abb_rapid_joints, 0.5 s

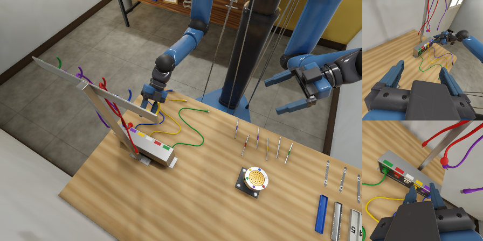R joints -7 4 98 -3 -50 -45, 634 -158 191, 78 5 -62, 51 -63 59, 36. L joints 36 2 136 66 -109 -45, 439 237 395, 55 -66 -50, -77 -64 0, 94. Torso joints 753. Base. Camera 858 198 831, -39 -30 -87, -57 82 -3
T_ROB_R: MoveAbsJ [-6.8,4.3,97.9,-2.8,-50.5,-44.6], vmax, fine, tool0;
T_ROB_R: g_MoveTo 36.4;
T_ROB_L: MoveAbsJ [35.7,2.0,135.8,66.1,-109.3,-45.0], vmax, fine, tool0;
T_ROB_L: g_MoveTo 94.0;
Set_torso [753.4];
Set_base [0.0,0.0,0.0];

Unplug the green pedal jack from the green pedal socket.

T_ROB_R: MoveAbsJ [-14.7,5.6,88.1,-11.4,-45.8,-13.0], vmax, fine, tool0;
Set_base [-0.1,0.0,0.0];
